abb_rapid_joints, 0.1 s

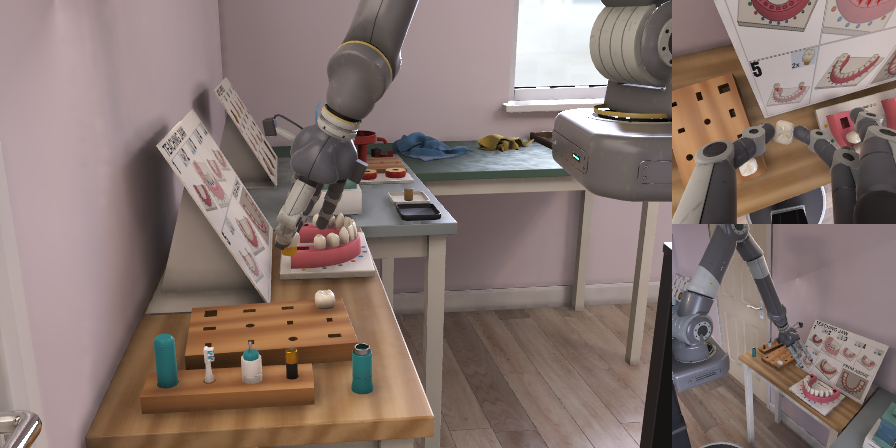R joints -21 29 -19 132 20 -4 89, 566 -4 121, 42 -12 -90, -18 -98 5, 24, tips 0 -24 176, 30 95 176, 0 23 178, -30 95 176. Torso joints 863. Base. Camera 410 1018 435, 8 -96 -28, -100 -8 -2
MoveAbsJ [-21.4,28.9,-18.5,131.8,19.6,-4.5,89.1], vmax, fine, tool0;
g_MoveTo 23.7;
Set_thumb [0.0,-24.3,175.8];
Set_index [30.3,94.8,176.4];
Set_middle [0.0,22.8,177.9];
Set_ring [-30.3,94.9,176.3];
Set_torso [863.0];
Set_base [0.0,0.0,0.0];

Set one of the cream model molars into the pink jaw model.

MoveAbsJ [-8.4,27.3,-9.1,132.8,13.2,-6.1,86.2], vmax, fine, tool0;
g_MoveTo 8.9;
Set_thumb [0.0,-18.6,174.0];
Set_index [30.3,94.5,176.6];
Set_middle [0.0,14.5,175.1];
Set_ring [-30.3,94.5,176.5];
Set_base [0.2,0.0,0.0];
